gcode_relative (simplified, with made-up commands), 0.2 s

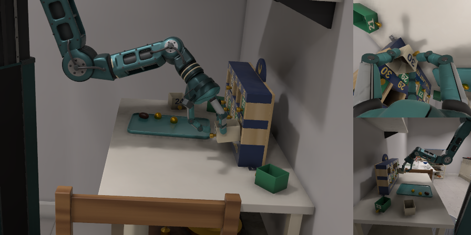R 546 180 102, 34 22 -92, -85 49 -20, 48, tips 0 -38 152, 17 10 147, -34 20 152. Base. Camera 1025 -971 583, -43 83 -35, 87 48 7

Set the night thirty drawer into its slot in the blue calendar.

G91 G1 X3.9 Y1.9 Z-2.6 A0.0 B0.4 C0.0 S32.8
